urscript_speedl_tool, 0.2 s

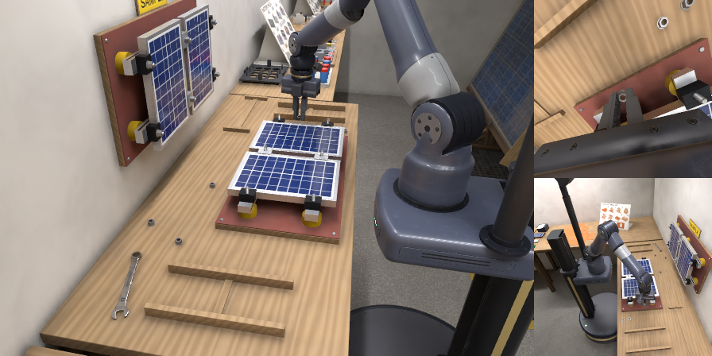R 105 528 1253, 0 100 1, 92 1 -40, 12. Base. Camera 604, 0 52 86, 100 -1 0

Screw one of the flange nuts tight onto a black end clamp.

speedl(in_tool([-0.136, -0.123, -0.143, -0.01, -0.04, -1.20]), a=5)
rq_move(254)
set_base([0.000, 0.000, 0.00])
